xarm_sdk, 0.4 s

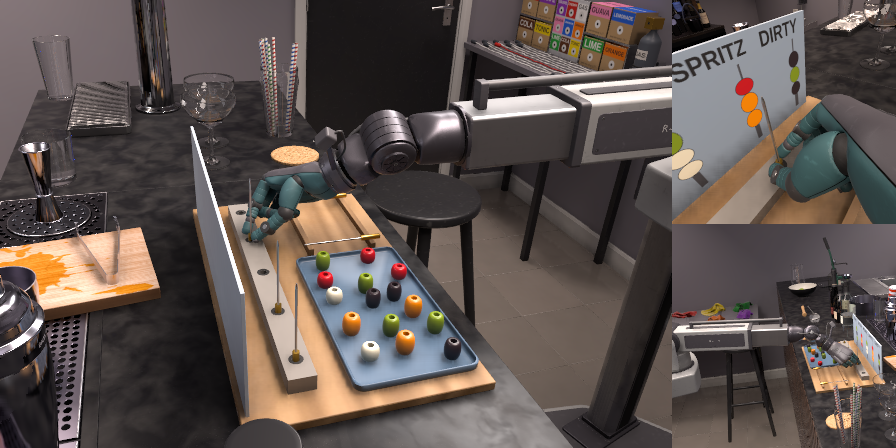R 783 -309 47, 69 10 -72, 12 -99 -3, 0, tips 15 39 122, 17 62 122, 6 35 79, -8 30 69, -18 31 61. Base. Camera 1121 390 471, -50 -73 -47, -84 55 4
arm.set_servo_cartesian([783.4, -309.4, 46.9, -177.9, -43.8, 5.5])
arm.set_gripper_position(0)
arm.move_thumb(14.8, 39.1, 121.7)
arm.move_index(16.5, 61.7, 121.6)
arm.move_middle(6.3, 34.8, 78.5)
arm.move_ring(-8.2, 29.6, 69.4)
arm.move_little(-17.8, 31.0, 61.4)
base.move(0.0, 0.0, 0.0)

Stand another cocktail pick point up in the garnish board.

arm.set_gripper_position(71)
arm.move_thumb(14.8, 29.6, 121.6)
arm.move_index(15.4, 69.6, 122.8)
arm.move_middle(6.3, 35.8, 81.5)
arm.move_ring(-9.2, 30.8, 77.0)
arm.move_little(-17.9, 31.9, 65.0)
